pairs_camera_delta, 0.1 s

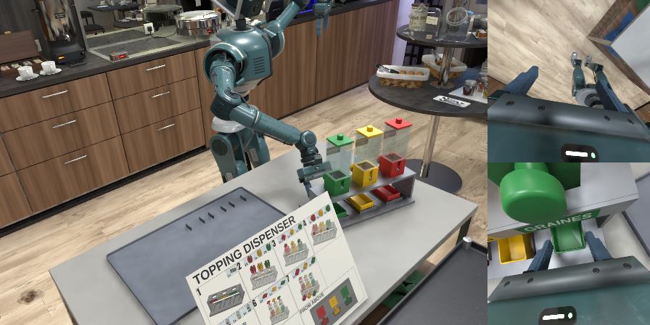R 270 124 1330, 28 96 -7, -91 24 -32, 64. L 364 -615 1811, 6 86 50, -42 48 -77, 110. Base. Camera 831, -6 -86 -50

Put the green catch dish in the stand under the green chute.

R: position x=+0 y=+0 z=+0 rotation rx=+0.0 ry=+0.1 rz=-0.1 grip=+4 | L: position x=+0 y=+0 z=+0
